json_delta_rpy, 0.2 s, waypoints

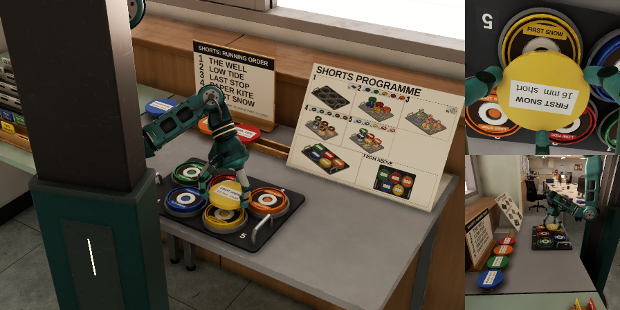R 167 -206 68, 0 0 -100, 63 78 0, 99, tips 0 -58 153, 51 29 152, -49 28 153. Base. Camera -1024 -560 954, 81 24 -53, 26 -96 -2

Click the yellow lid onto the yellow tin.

{"arm": {"position": {"x": -27.9, "y": 3.8, "z": -0.6}, "rotation": {"roll": -0.2, "pitch": 0.4, "yaw": 0.0}, "grip": 0.57, "thumb": {"thumb_x": 0.0, "thumb_y": 32.0, "thumb_z": -5.7}, "index": {"index_x": -41.0, "index_y": -27.5, "index_z": -12.0}, "middle": {"middle_x": 39.9, "middle_y": -25.0, "middle_z": -11.0}}, "base": {"forward": -0.1, "left": 0.0, "turn_left": 0.0}}
